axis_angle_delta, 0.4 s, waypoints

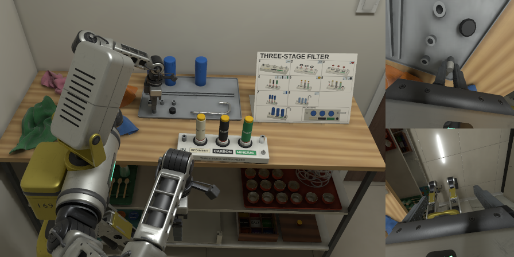R 309 -143 1112, 0 0 -100, 0 -100 0, 110. L 165 561 894, -10 -3 -99, 19 -98 1, 17. Base. Camera 343 -675 1938, 0 72 -69, 100 1 1

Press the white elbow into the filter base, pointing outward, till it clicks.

right position: 0.0 0.0 0.0
left position: 0.0 0.0 2.8; rotation: 0.99 -0.13 0.06 0.1; gripper: 0.0
base: 0.0 0.0 0.0
